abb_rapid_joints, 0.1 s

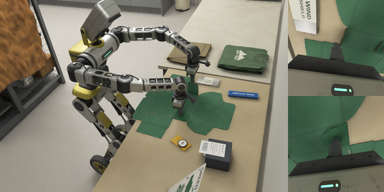R joints 86 -1 -97 32 -86 83 -149, 597 -61 821, 0 0 -100, 3 -100 0, 0. L joints 93 21 -96 54 -85 88 -145, 586 172 878, 0 0 -100, 3 -100 0, 0. Torso joints 332. Base. Camera 1006 -1094 1889, -41 65 -64, 89 45 -10
T_ROB_R: MoveAbsJ [86.0,-0.9,-97.2,31.8,-86.2,83.0,-148.9], vmax, fine, tool0;
T_ROB_R: g_MoveTo 0.0;
T_ROB_L: MoveAbsJ [92.5,20.9,-96.0,53.8,-85.1,87.6,-145.5], vmax, fine, tool0;
T_ROB_L: g_MoveTo 0.0;
Set_torso [332.5];
Set_base [0.0,0.0,0.0];

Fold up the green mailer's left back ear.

T_ROB_R: MoveAbsJ [85.1,-1.7,-97.4,30.0,-86.3,82.5,-149.8], vmax, fine, tool0;
T_ROB_L: MoveAbsJ [91.9,16.1,-95.6,50.5,-85.1,87.3,-144.1], vmax, fine, tool0;
T_ROB_L: g_MoveTo 0.2;
